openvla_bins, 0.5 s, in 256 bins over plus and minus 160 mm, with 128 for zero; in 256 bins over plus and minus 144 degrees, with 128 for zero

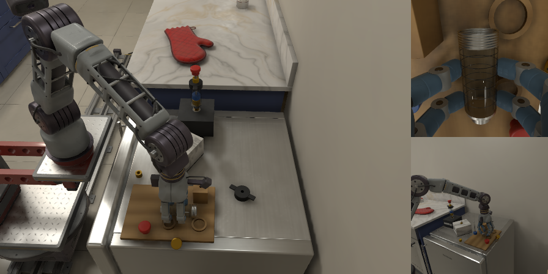R -76 191 820, 0 72 70, -6 70 -71, 28, tips 18 -22 145, 18 22 146, -18 22 146, -18 -21 145. Base. Camera 746, 0 -71 -70

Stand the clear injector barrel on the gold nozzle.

128 116 117 128 128 127 26 128 127 130 128 129 130 128 128 130 128 127 130 128 128 128
